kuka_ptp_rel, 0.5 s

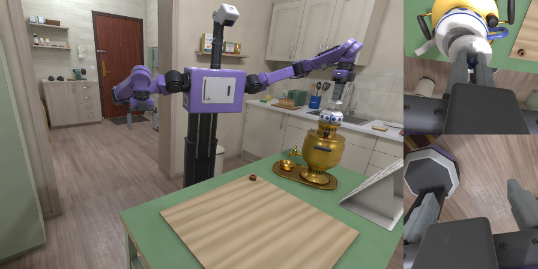R joints 141 114 56 131 -35 -148 82, 321 -429 284, 0 0 -100, 0 -100 0, 94. L joints 144 63 52 82 -22 -132 80, 493 448 448, 0 0 -100, 31 -95 0, 13. Torso joints 835. Base. Camera 1239 -475 578, -89 31 -34, 31 95 6

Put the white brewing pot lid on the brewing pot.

R: PTP_REL {A1 -0.48, A2 0.29, A3 0.69, A4 0.32, A5 0.40, A6 -0.39, A7 0.24}
L: PTP_REL {A1 -0.05, A2 -0.08, A3 -0.01, A4 -0.13, A5 -0.02, A6 0.12, A7 -0.14}
L: GRIP(0.0)
SET_base({forward 0.3, left 0.0, turn_left 1.60})
